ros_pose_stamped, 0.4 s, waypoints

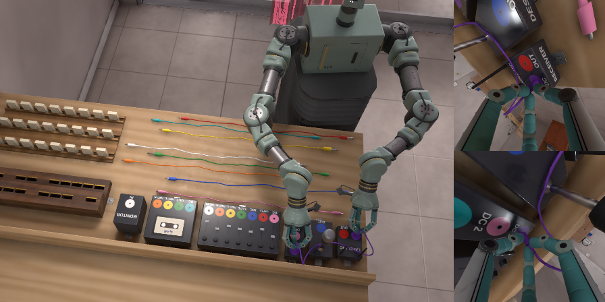R 797 -244 74, 66 1 -75, 75 0 66, 9, tips 0 -19 147, 8 4 142, -9 4 143. L 751 -20 74, 67 -12 -73, -72 12 -68, 5, tips 0 16 147, 8 -4 143, -7 -4 143. Base. Camera 1241 -516 1511, -49 3 -87, 5 100 1
right_pose: {position: {x: 0.7965, y: -0.2441, z: 0.0741}, orientation: {x: 0.660, y: 0.662, z: 0.252, w: 0.249}}
right_gripper: {position: 0.0094}
right_thumb: {thumb_x: 0.0000, thumb_y: -0.0193, thumb_z: 0.1470}
right_index: {index_x: 0.0077, index_y: 0.0041, index_z: 0.1417}
right_middle: {middle_x: -0.0091, middle_y: 0.0043, middle_z: 0.1426}
left_pose: {position: {x: 0.7508, y: -0.0205, z: 0.0739}, orientation: {x: -0.601, y: 0.710, z: -0.285, w: 0.233}}
left_gripper: {position: 0.0055}
left_thumb: {thumb_x: 0.0000, thumb_y: 0.0157, thumb_z: 0.1467}
left_index: {index_x: 0.0076, index_y: -0.0035, index_z: 0.1433}
left_middle: {middle_x: -0.0072, middle_y: -0.0037, middle_z: 0.1434}
base: {forward: 0.0000, left: 0.0000, turn_left: 0.000}

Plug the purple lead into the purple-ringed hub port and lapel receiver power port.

right_pose: {position: {x: 0.7950, y: -0.2452, z: 0.0464}, orientation: {x: 0.660, y: 0.666, z: 0.246, w: 0.246}}
right_gripper: {position: 0.0000}
right_index: {index_x: -0.0092, index_y: -0.0016, index_z: 0.1317}
right_middle: {middle_x: 0.0089, middle_y: -0.0007, middle_z: 0.1326}
left_pose: {position: {x: 0.7520, y: -0.0206, z: 0.0699}, orientation: {x: -0.603, y: 0.713, z: -0.276, w: 0.227}}
left_gripper: {position: 0.0000}
left_thumb: {thumb_x: 0.0000, thumb_y: 0.0156, thumb_z: 0.1467}
left_index: {index_x: -0.0020, index_y: 0.0000, index_z: 0.1375}
left_middle: {middle_x: 0.0014, middle_y: 0.0004, middle_z: 0.1386}
base: {forward: -0.0001, left: -0.0001, turn_left: 0.000}
